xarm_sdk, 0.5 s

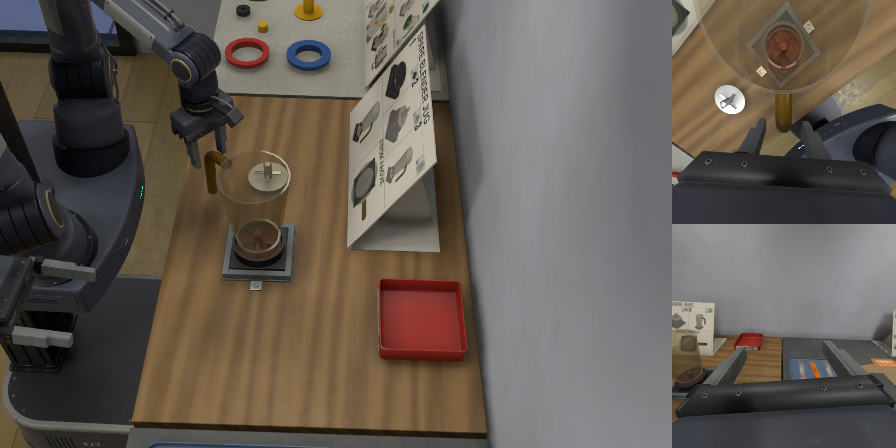R 249 -448 346, 99 0 -15, 2 -99 14, 110. L 351 -1 207, 0 0 -100, -69 -72 0, 50. Base. Camera 613 -1016 1219, -1 65 -76, 100 4 3
right.set_servo_cartesian([249.3, -448.5, 345.9, 137.9, -78.2, 42.7])
right.set_gripper_position(850)
left.set_servo_cartesian([351.1, -1.0, 207.1, 179.8, -0.1, -43.9])
left.set_gripper_position(385)
base.move(0.0, 0.0, 0.0)

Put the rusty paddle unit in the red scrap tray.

right.set_servo_cartesian([249.2, -448.2, 346.0, 137.7, -78.1, 43.0])
left.set_servo_cartesian([351.4, -0.8, 249.1, 179.9, -0.1, -93.1])
